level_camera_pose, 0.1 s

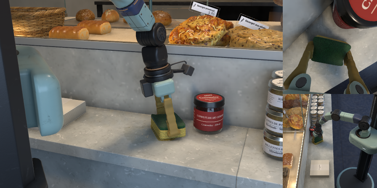R 57 340 765, 17 99 4, 22 0 -97, 85. Camera 362, -1 33 95, 100 2 0
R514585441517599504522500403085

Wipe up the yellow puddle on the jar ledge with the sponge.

R510585441517598504522500403084
